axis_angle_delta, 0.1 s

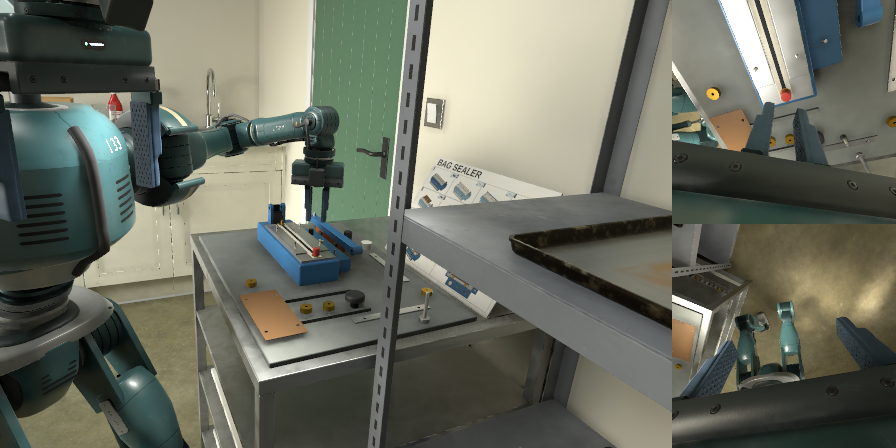R 381 -175 382, 0 0 -100, 0 -100 0, 110. L 251 466 169, -1 0 -100, 92 38 -1, 23. Base. Camera 715 -415 481, -40 86 -31, 90 44 5

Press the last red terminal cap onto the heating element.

right position: -0.2 0.2 0.1; rotation: -0.66 -0.75 0.02 0.2
left position: -0.2 0.1 -0.1; rotation: -0.99 -0.10 0.03 0.2
base: -2.1 1.6 2.6
